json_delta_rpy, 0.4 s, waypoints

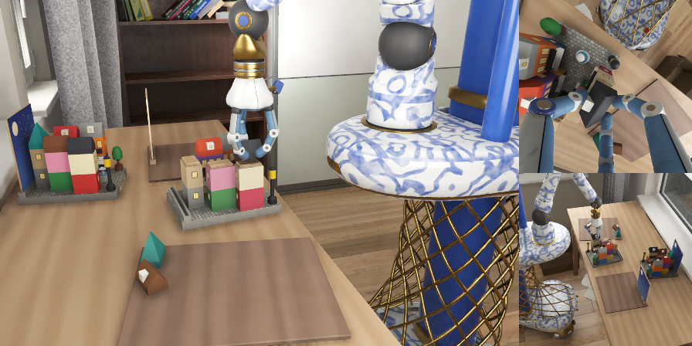R 395 -4 152, 0 0 -100, -8 100 0, 32, tips 0 -35 147, 15 10 146, -15 10 146. Base. Camera 617 835 447, -26 -89 -37, -96 28 -1

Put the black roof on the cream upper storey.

{"arm": {"position": {"x": -0.9, "y": -0.6, "z": -2.5}, "rotation": {"roll": 0.1, "pitch": 0.5, "yaw": 0.8}, "grip": 0.12, "thumb": {"thumb_x": 0.0, "thumb_y": 14.1, "thumb_z": -4.4}, "index": {"index_x": -3.2, "index_y": -8.2, "index_z": -2.3}, "middle": {"middle_x": 3.2, "middle_y": -7.3, "middle_z": -2.0}}, "base": {"forward": 0.2, "left": 0.0, "turn_left": 0.0}}
